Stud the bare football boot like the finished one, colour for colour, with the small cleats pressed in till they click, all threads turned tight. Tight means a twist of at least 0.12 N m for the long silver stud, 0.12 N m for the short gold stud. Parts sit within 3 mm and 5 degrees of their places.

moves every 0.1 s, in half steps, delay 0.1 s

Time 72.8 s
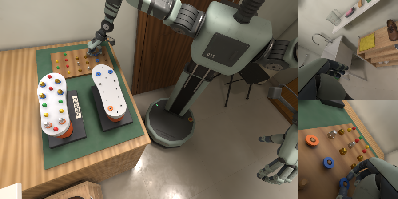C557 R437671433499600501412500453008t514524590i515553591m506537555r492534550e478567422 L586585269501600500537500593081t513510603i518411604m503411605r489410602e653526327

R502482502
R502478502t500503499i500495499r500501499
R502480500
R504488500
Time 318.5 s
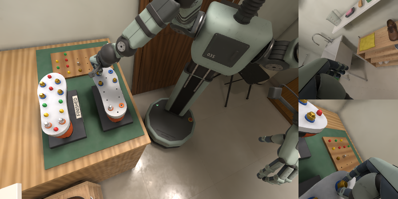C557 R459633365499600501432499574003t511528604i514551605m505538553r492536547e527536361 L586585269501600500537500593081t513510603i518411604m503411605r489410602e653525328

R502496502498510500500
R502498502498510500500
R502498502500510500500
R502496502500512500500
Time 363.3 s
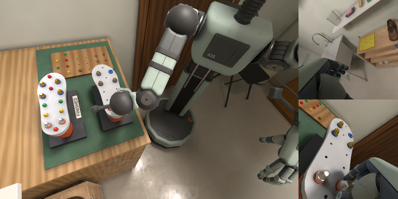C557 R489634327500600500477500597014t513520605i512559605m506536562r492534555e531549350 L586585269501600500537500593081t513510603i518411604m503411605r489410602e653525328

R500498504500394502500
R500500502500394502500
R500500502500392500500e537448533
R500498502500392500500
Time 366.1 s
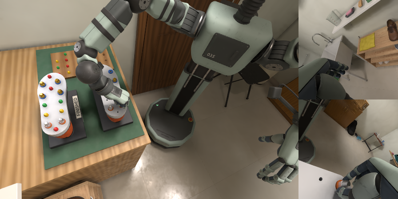C557 R489634327500600501598500478004t512528604i513552606m505536562r492534554e497548374 L586585269501600500537500593081t513510603i518411604m503411605r489410602e653525328

R502498504500598500500i502487496m500500497
R502498504498602500500t502512496m500500497r500500498
R502498502500602500500r500500498
R502498502500602500500t503511497m500500497r500500498
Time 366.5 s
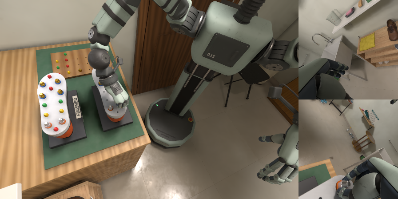C557 R489634327500600500546500411003t511528604i514552606m506536558r492534551e503535381 L586585269501600500537500593081t513510603i518411604m503411605r489410602e653525328

R502498502500600500500
R502498502500600500500m500500497r500500498
R502498502500602500500
R502500504502602502500
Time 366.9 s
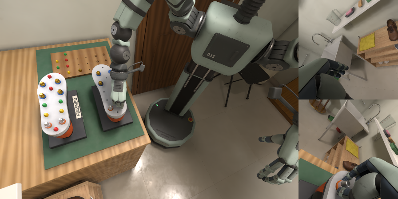C557 R489634327501600500480500402003t512529604i514552606m506536555r492534549e515526381 L586585269501600500537500593081t513510603i518411604m503411605r489410602e653525328

R502500502502600502500t503511497m500501498r500501498e592486450
R502500502500600500500e569498460
R502500504500600500500
R500500504500602500500t503510497i501488496m500501499r500501499
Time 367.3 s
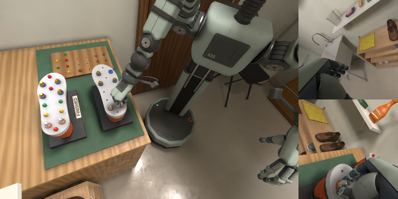C557 R489634327500600500413500450003t514529604i514552606m506537553r492535547e533525371 L586585269501600500537500593081t513510603i518411604m503411605r489410602e653525328

R502500502500602500500t500504499i500494499
R502500502500602500500t498500500i500501500m500500501r500500501
R502500502500574500500m500499501r500499501
Rt500499500i500501500
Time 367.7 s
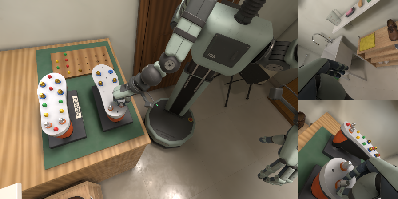C557 R489634327500600500400500508006t512528605i514554606m506537553r492535548e543531361 L586585269501600500537500593081t513510603i518411604m503411605r489410602e653525328

R500500504500506500500
Rt501498500i500502500
Rt501494499i500505499m500500501r500500501
Rt500494500i499506499m500499505r500499504
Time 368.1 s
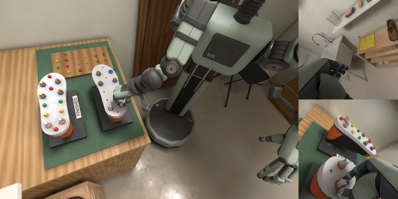C557 R489634327500600501401500510010t513524604i514557606m506537554r492534548e543531361 L586585269501600500537500593081t513510603i518411604m503411605r489410602e653525328

Rt500495500i499503499m500499506r500499505
R500498500500496500500m500499506r500499505
R498498502500470500500i500499500m500501504r500500504
R498498502500436500500i500499500m500501503
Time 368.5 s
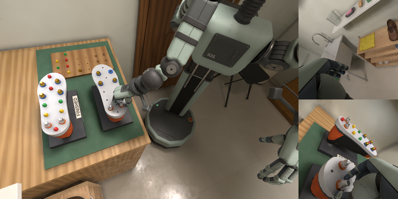C557 R489634327500600501400500501014t512521605i513559605m506536560r492533554e543530362 L586585269501600500537500593081t513510603i518411604m503411605r489410602e653525328

R500498504498418500500
R500498504498412500500
R498498504500412500500
R498498502500414500500t500501500
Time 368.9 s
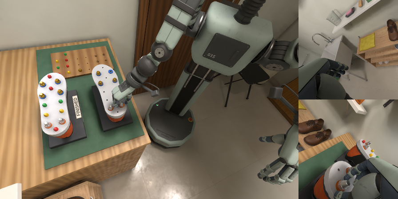C557 R489633327500600500420500440015t512520605i513559605m506537562r492534555e533525371 L586585269500600500537500593081t513510603i518411604m503411605r489410602e653525328

R498500500500414500500t500505500i499496500
R500500502500414500500i500496500
R500498502500440502500t500505500i500495500
Rt500505500i500495500
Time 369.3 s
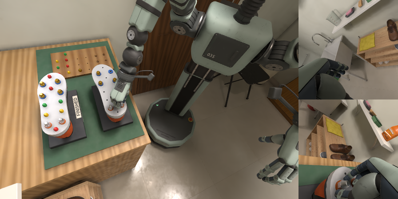C557 R488634327500600500464500407008t513525605i513555605m506537562r492534555e516525383 L585585269501600500537500593081t513510603i518411604m503411605r489410602e653525327

R504498502500496500500t500505500i500495500
Rt500505500i501495500
Rt501509497i501491497
R502498502500502500500t503520492i504480492m500500498r500500498
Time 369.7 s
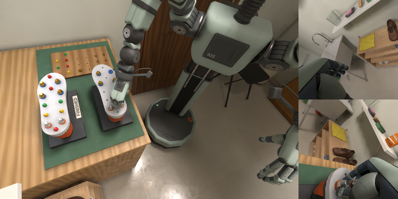C557 R488633327500600500466500406004t512527605i513552606m506537562r492534555e515525383 L586585269501600500537500593081t513510603i518411604m503411605r489410602e653525328

R504500502500532500500t505530484i506471484m500500497
R504498502500570500500t505530485r500500497
R506498500500574500500t505530485i504470484m500500497
R504498500500558502500m500500497r500500498
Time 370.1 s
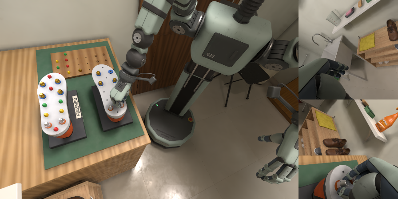C557 R489634327500600500429500429002t508529604i514551605m506537558r492534552e526524375 L586585269501600500537500593081t513510603i518411604m503411605r489410602e653525328

R502498502500550500500r500500498
R502498504500546500500t511531485m500500497r500500498
R502498504500534500500
R502498504500522500500t513531485i506472485m500500498r500500498
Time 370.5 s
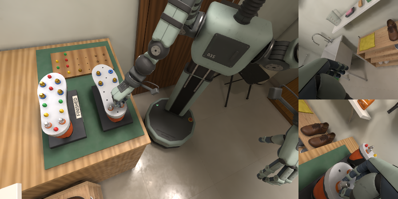C557 R489634326500600500413500451002t507529604i514550605m506537556r492534550e536526369 L586585269501600500537500593081t513510603i518411604m503411605r489410602e653525328

R502498504500514500500t513531484m500500498
R502498504500512500500
R502498504500512500500t513531484m500501498r500501499
R502498504500512500500
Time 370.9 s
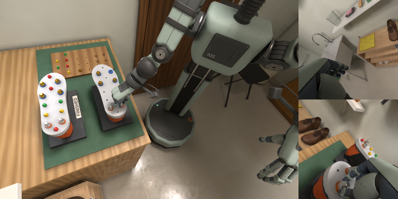C557 R489634327499600500408499460002t508529604i513550605m506537554r492534549e538526367 L586585269501600500537500593081t513510603i518411604m503411605r489410602e653525328

R502498504500512500500
R502498504500512500500
R502498504500512498500t513531484r500501499
R502498504500512498500
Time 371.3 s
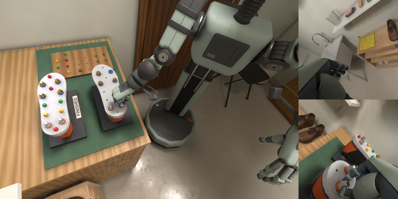C557 R489634327500600500405500469002t508529604i513550605m506538553r492535548e539527366 L586585269501600500537500593081t513510603i518411604m503411605r489410602e653525328

R502498504500512500500
R502498504500512500500
R502498504500512500500t514531483i506472485r500501499
R502498504502512500500
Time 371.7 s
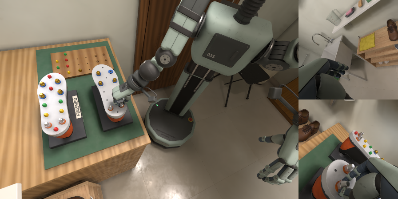C557 R489634327500600500403500477003t509529604i513550605m506538553r492536547e541528365 L586585269501600500537500593081t513510603i518411604m503411605r489410602e653525328

R502498504502512500500
R502498502500512500500
R502498502500512500500
R502498502500512500500
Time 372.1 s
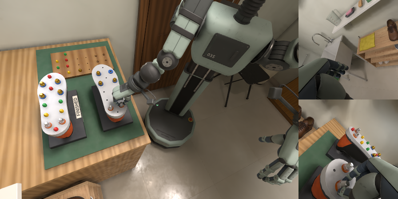C557 R489634327499600500401500487003t510529604i513550605m506538553r492536546e542529364 L586585269501600500537500593081t513510603i518411604m503411605r489410602e653525328

R502498502500512500500
R502498502500512500500
R502498502500514500500
R502498502500514500500t514532483
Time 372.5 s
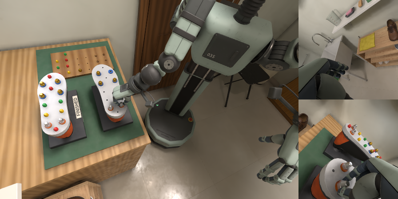C557 R489634327499600500400499495003t510529604i513550605m506538553r492536546e542530363 L586585269501600500537500593081t513510603i518411604m503411605r489410602e653525328

hold
hold
R502498502500506500500
R502498502500510500500
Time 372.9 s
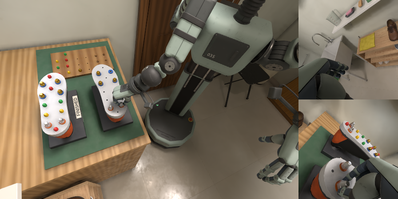C557 R489634327499600501400499500003t510529604i513550605m506538553r492536546e543530362 L586585269501600500537500593081t513510603i518411604m503411605r489410602e653525328

R502498500500510498500
R502498500500510498500t515532483i506473486
R502498502498512500500
R502498502498512500500
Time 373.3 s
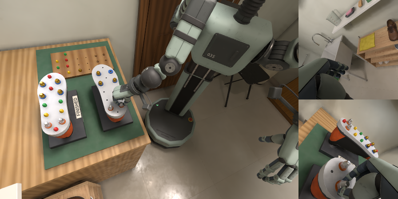C557 R489634327500600500400500507003t510529604i513550605m506538553r492536546e542531361 L586585269501600500537500593081t513510603i518411604m503411605r489410602e653525328

R502498500500510500500
R502498500500510500500
R502498502500510500500t516532482
R502498502500512500500
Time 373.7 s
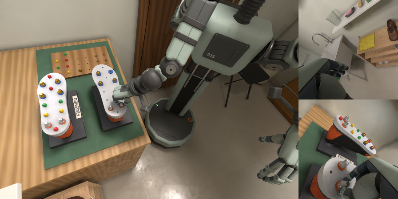C557 R489634327500600500401500514003t510529604i513550605m506538553r492536546e542531361 L586585269501600500537500593081t513510603i518411604m503411605r489410602e653525328

R502498500500512500500
R502498500500510500500
R502498500500510500500
R502498502500510500500
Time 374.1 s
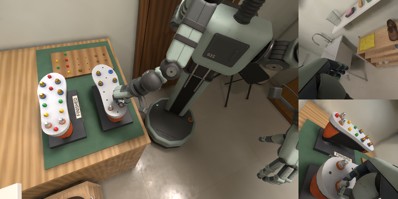C557 R489634327500600500402500521003t510529604i513551605m506538553r492536546e542532360 L586585269501600500537500593081t513510603i518411604m503411605r489410602e653525328

R502498500500508500500
hold
hold
R502498500500506500500
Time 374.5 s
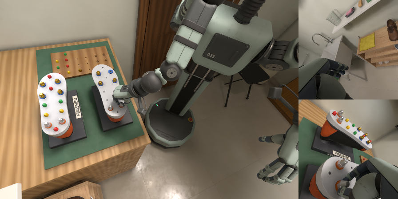C557 R489634327500600500403500524003t510529604i513551605m506538553r492536546e542533359 L586585269501600500537500593081t513510603i518411604m503411605r489410602e653525328

R502498500500510500500
R502498500500510500500
R502498500500512500500
R502498500500512500500
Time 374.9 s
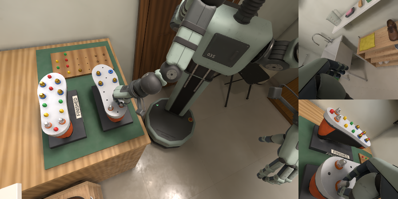C557 R489634327500600501405499532003t510529604i513551605m506538553r492536546e542534359 L586585269501600500537500593081t513510603i518411604m503411605r489410602e653525328

R502498500498512500500
R502498500498512500500
R502498500500512500500
hold
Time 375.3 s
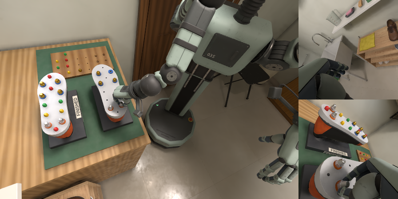C557 R489634327500600500408499538003t510529604i513551605m506538553r492536546e542534358 L586585269501600500537500593081t513510603i518411604m503411605r489410602e653525328

hold
R502498502500480500500t514525489i504479491
R502498504500460500500t506509498i501493498
R502498504500452500500t499500500i500501500
